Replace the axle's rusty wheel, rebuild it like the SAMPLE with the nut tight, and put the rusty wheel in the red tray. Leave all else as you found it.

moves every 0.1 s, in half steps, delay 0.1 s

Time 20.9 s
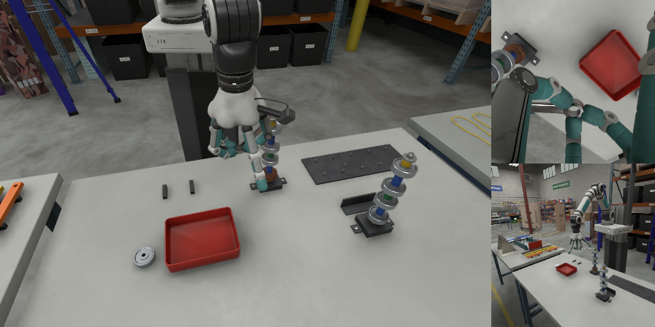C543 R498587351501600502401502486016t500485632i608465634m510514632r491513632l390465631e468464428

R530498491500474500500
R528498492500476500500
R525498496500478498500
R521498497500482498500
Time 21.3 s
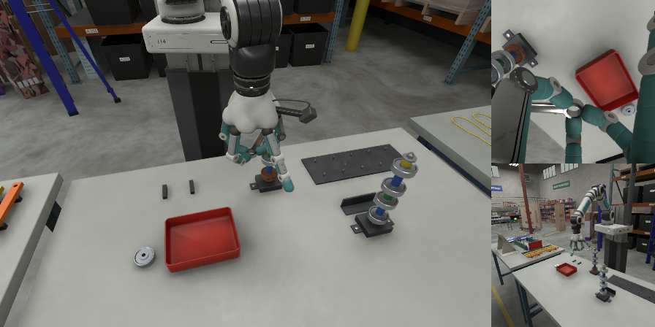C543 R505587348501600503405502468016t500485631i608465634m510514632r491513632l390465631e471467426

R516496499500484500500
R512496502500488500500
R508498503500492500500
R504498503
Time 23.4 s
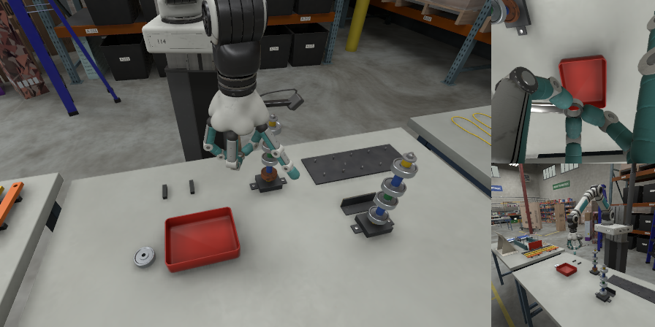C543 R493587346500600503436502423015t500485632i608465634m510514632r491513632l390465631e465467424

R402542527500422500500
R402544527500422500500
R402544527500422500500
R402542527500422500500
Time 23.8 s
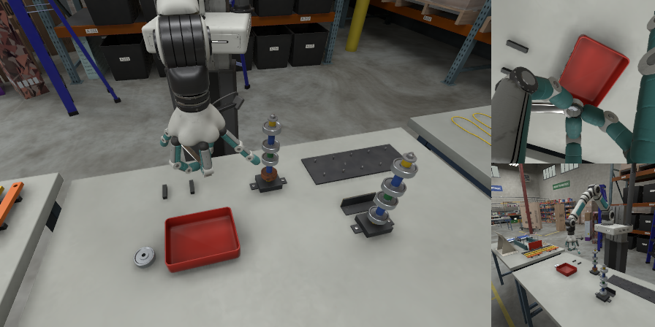C543 R472597351499600502489502401015t500485632i608465634m510514632r491513632l390465631e457465424

R402542527500422502500
R402542527500422502500
R405544525500422500500
R403544525500422500500
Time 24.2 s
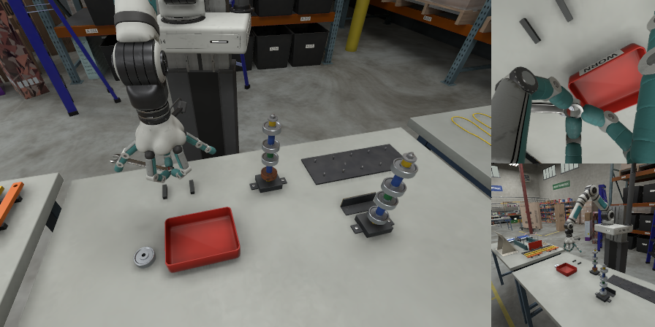C543 R450607356498600501547501411015t500485632i608465634m510514632r491513632l390465631e447467421

R402544527500422502500
R402542527500422502500
R404542527500422500500
R403542525500422500500
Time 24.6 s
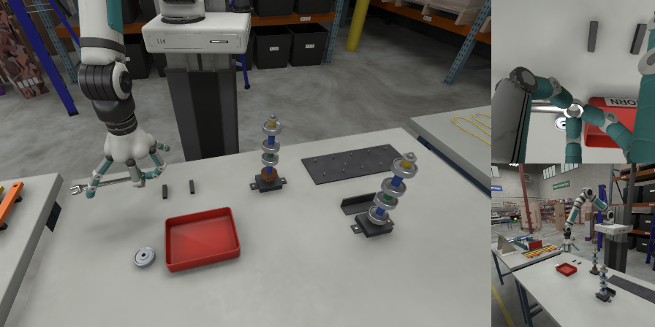C543 R429617362498600500588501452015t500485632i608465634m510514632r491513632l390465631e436471419

R402544527500422502500
R403544525498422502500
R405542525498424500500
R409540526500426500500
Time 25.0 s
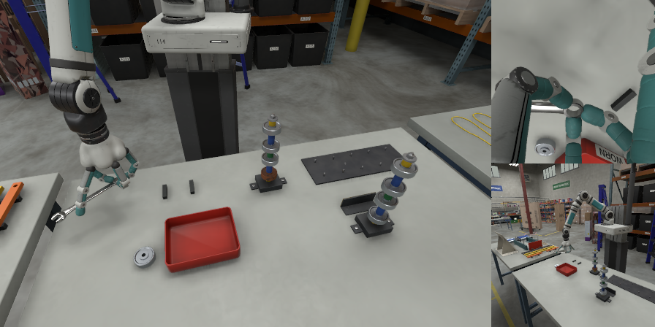C543 R408627367500600499600501509015t500485632i608465634m510514632r491513632l390465631e422477417

R419536523500434502500
R432530519500444502500
R447526514500454502500
R460528512498466502500
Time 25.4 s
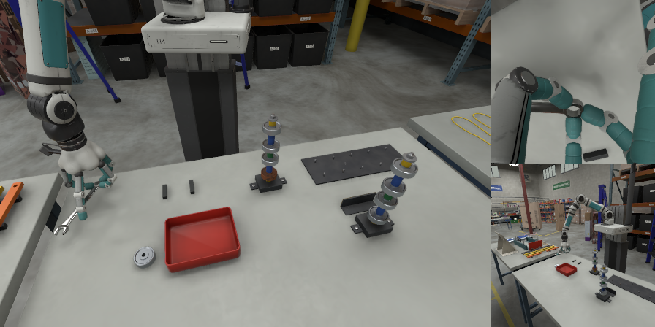C543 R391635371500600499585500553015t500485632i608465634m510514632r491513632l390465631e412484417

R476536508498480502500
R491544505500492500500
R498536502
R500522502
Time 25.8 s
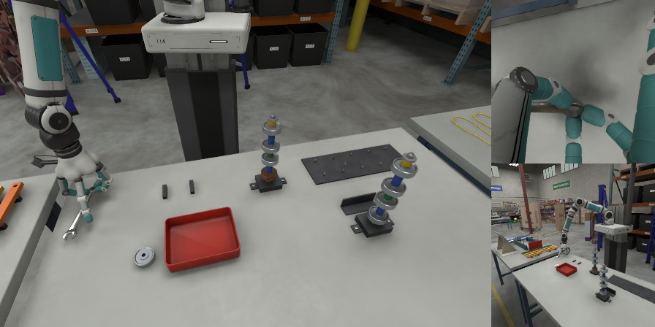C543 R387644372500600499577500564015t500485632i608465634m510514632r491513632l390465631e408491415

R500508502
hold
Ri504499497
R500498500498500500500i505499495
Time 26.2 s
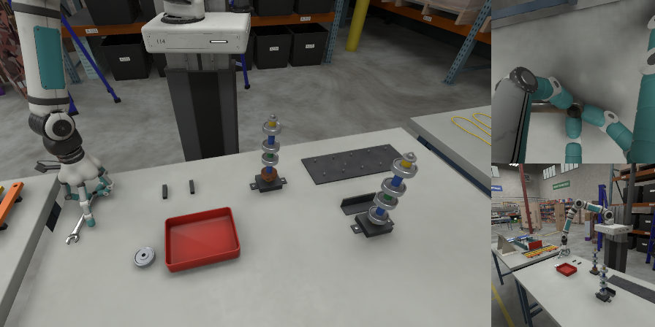C543 R387646372500600499577501564015t500485632i608465633m510514632r491513632l390465631e408492414

Ri507498494
R500498502i502499498
Ri499500501
hold
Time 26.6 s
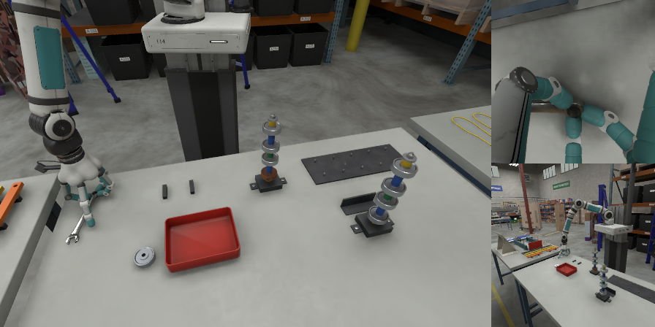C543 R387646372500600498577501564015t500485632i614463628m510514632r491513632l390465631e408492414

R502498500
R504498501
hold
hold
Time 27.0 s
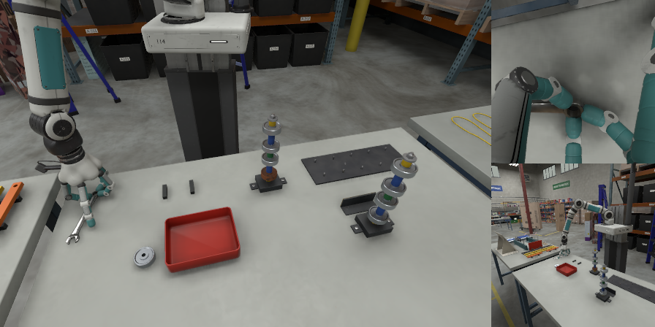C543 R387646372500600498577501564015t500485632i610464632m510514632r491513632l390465631e408492414

hold
Rt500509493m495492494r505493494l499500499
Rt500500499i501500500m500499500r500499500l500499500
Rt500499500m500501500r500501500l499500500
Rt500499500m500501500r499501500l499500500
Rt500499500i500500501m501501500l500501500
Rm501501499r499501499l501500500
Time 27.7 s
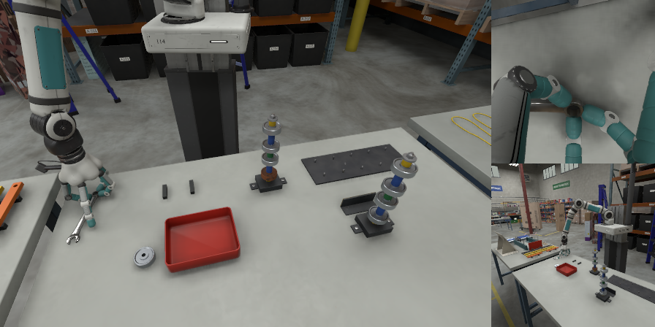C543 R387646372500600498577501564019t500483632i610464631m510515632r490515632l389464630e408492414

Rt500495499i500500501m503504499r497504499
Rt500492500i501500499m504506500r496505500l499499499
Rt500494500i502499498m503504501l500500501
Rt500497501r498502501
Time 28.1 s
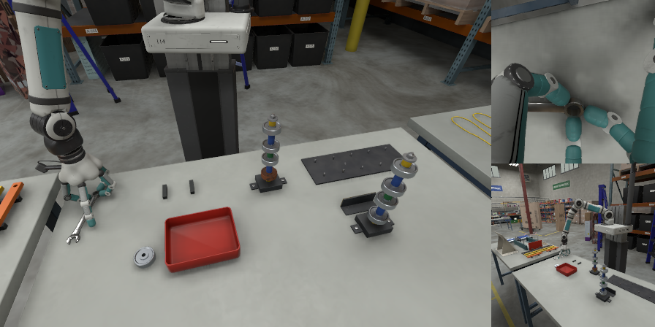C543 R387646372500600498577501564029t500478632i611464631m513518632r487518632l390464630e408492414

Rl500500501
Rl498499499
R500490502l497499498
R500476502
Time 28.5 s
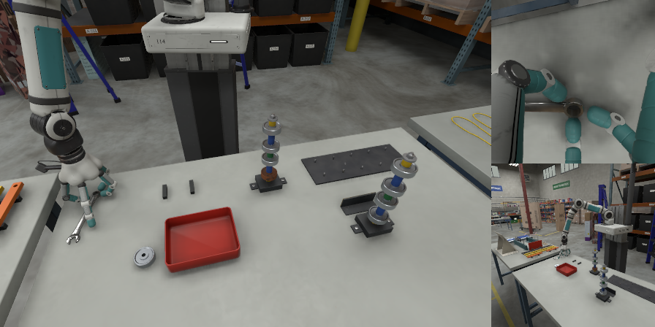C543 R387646372500600498577501564032t500476633i612463630m514519632r486519632l388464630e408492414

R506468501500502500500
R516466503500508500500i500500499
R530468505500518500500
R546464505500528500500i501500499
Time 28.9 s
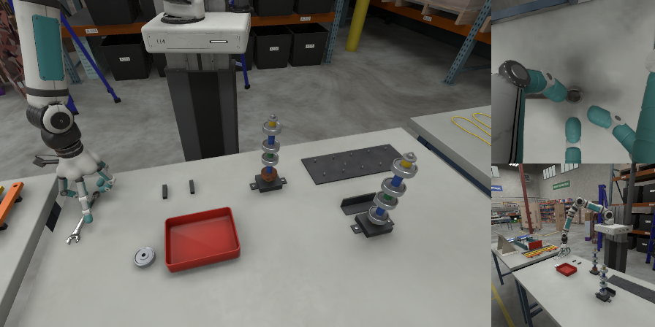C543 R389639372500600498580501560032t500476633i612464630m514519633r486519632l387463629e411485416

R566460507500538500500
R580452509500548500500
R588446510502554500500
R591444511502556498500
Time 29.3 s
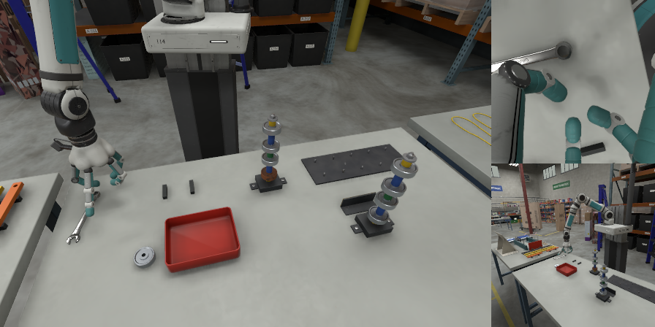C543 R404630374499600498595502532032t500476633i613463629m514519633r486519632l387463629e423475419

R593446511500556498500
R591446511500558498500
R591444511500558498500
R591444511500556498500
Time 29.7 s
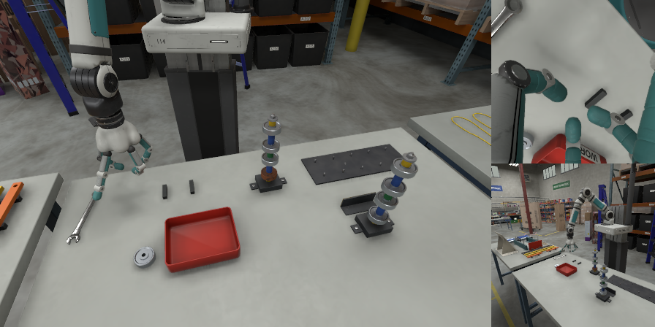C543 R425618376499600499599501489032t500476633i613463629m514519633r486519632l387463629e436464425

R592444509500556498500
R592444509500558498500
R591444511500558498500
R591444511502556498500
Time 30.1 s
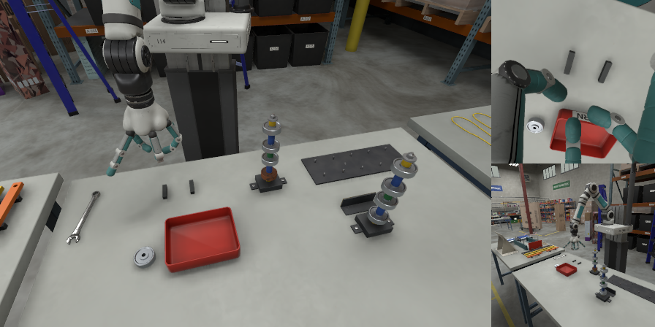C543 R445606378498600499586501449032t500476633i613463629m514519633r486519632l387463629e447456433

R591444511502556498500
R589446510500558498500
R589446510500558498500
R589444510500556498500
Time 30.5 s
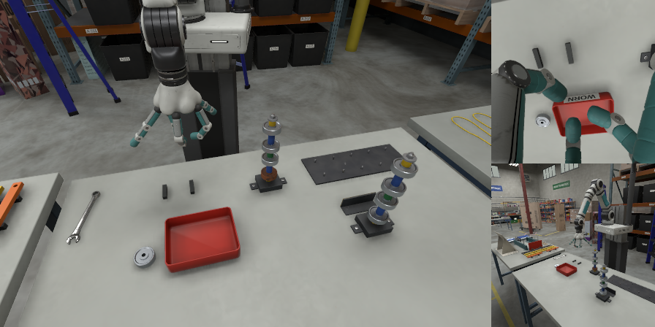C543 R466594380498600500557501418032t500476633i613463629m514519633r486519632l387463629e455451442

R590444508500556498500
R590444508500558498500
R591444511500558498500
R591444511498556498500
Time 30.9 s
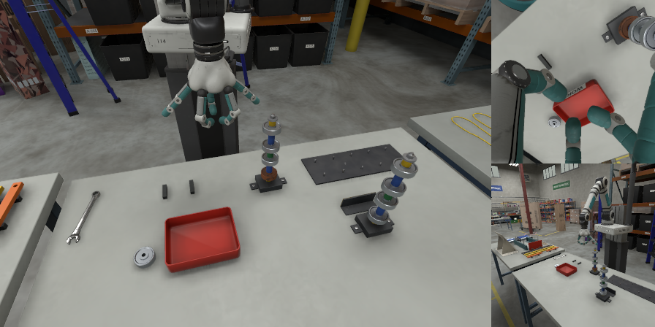C543 R486582381499600501517501401032t500476633i613463629m514519633r486519632l387463629e461448450

R589444510500556498500
R589444510500558498500
R582460509500558498500
R567486509500558498500
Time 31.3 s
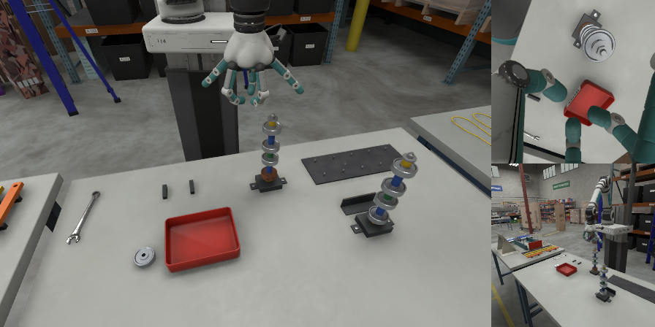C543 R506570383499600500474500404032t500476633i613463629m514519633r486519632l387463629e466447454

R547510508500552498500
R526528504500544500500
R510532502498532500500
R502526502498518498500
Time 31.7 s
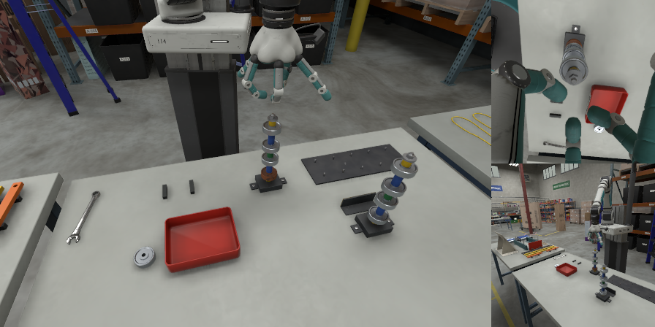C543 R516574384499600501441500419032t500476633i613463629m514519633r486519632l387463629e470450451

R499516504500508498500
R497504504500504500500
R498498502
hold
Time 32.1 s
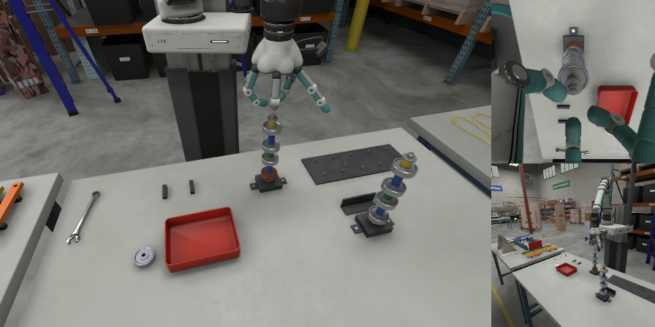C543 R516577384500600500436500423032t500476633i613463629m514519633r486519632l387463629e471450450

hold
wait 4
R496508501t500504500m498497500r502497500
R496520501t500502499m499499499r501499499
R498530502t500508495i496501504m496494496r504494496l502501502
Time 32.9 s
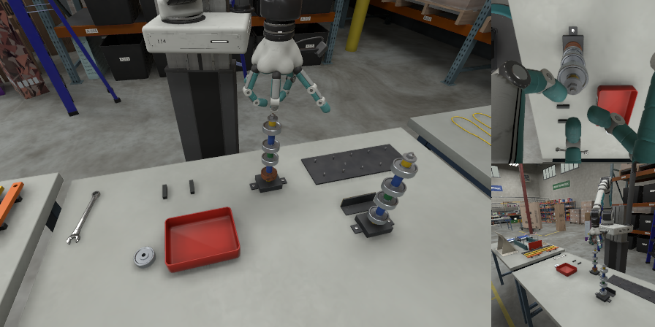C543 R516578384500600500436500423029t500478633i613463629m513519633r487518632l387463629e472451449

R497534504t500502500i499500500m499498500r501498500l501500500
R497528504t500502499i499500501m498498499r501498499l501500501
R497520504t500506497i498501502m496495497r504495497l503501502
R498508502t500499501i502499498m500500501r500500501l499500499
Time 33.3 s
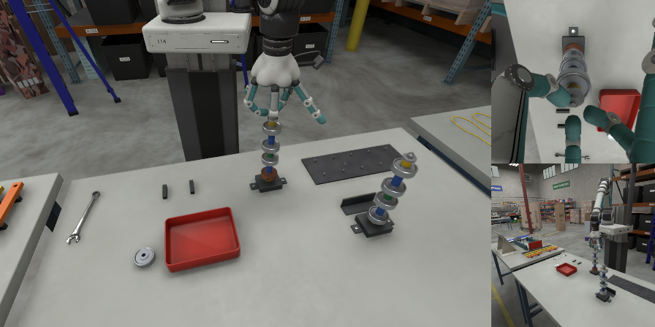C543 R516585384500600500436500423022t500482631i610464632m511516631r489515631l388463630e474453446

Rt500502499i501500499m499498499r501498499l501501501
Rt500496504i503499497m502502503r498502503l497499498
hold
Rt500499502m500501502r500501502
Rt500504501m498497501r502498501
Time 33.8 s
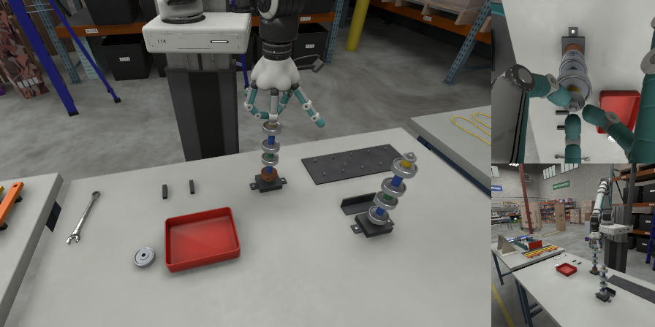C543 R516586384500600500436500423021t500481632i611464631m511515632r489515632l387463629e474453446

Rt500505500m497496500r503497500
Rt500505500m497496500r503496500
Rt500505500m497496500r503496500
Rt500501500m497496500r503496500
